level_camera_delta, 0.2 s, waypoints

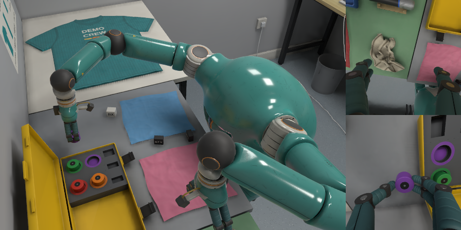R -361 821 751, -8 100 -3, 28 0 -96, 32, tips 0 -24 145, 12 25 146, -12 25 146. L 79 677 362, 0 100 0, -48 0 88, 126, tips 0 75 145, 12 -74 147, -12 -74 147. Base. Camera 1689, 0 70 72, 100 0 0

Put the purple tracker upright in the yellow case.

R530497478500498500485t500511497i500492498m500491498 L500500500 B500500500
